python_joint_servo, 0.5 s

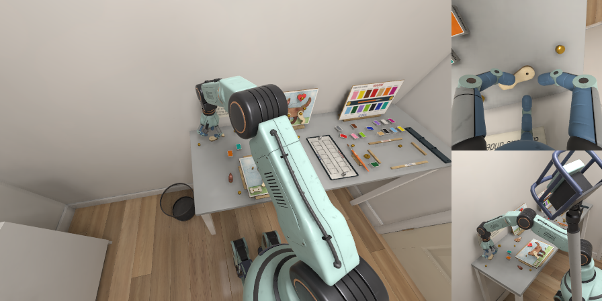R joints -14 49 62 -3 60 -25, 602 155 46, 0 0 -100, 76 65 0, 41, tips 0 -29 133, 25 14 133, -24 14 132. Torso joints 228. Base. Camera 46 195 665, 57 -12 -81, -21 -98 0
arm.servo_j([-0.243, 0.848, 1.082, -0.045, 1.048, -0.441])
arm.gripper.move(0.041)
arm.move_thumb(0.000, -0.029, 0.133)
arm.move_index(0.025, 0.014, 0.133)
arm.move_middle(-0.024, 0.014, 0.132)
torso.move(0.228)
base.move(0.000, 0.000, 0.000)

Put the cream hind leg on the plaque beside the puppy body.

arm.servo_j([-0.242, 0.885, 1.084, -0.046, 1.009, -0.441])
arm.move_middle(-0.025, 0.014, 0.132)
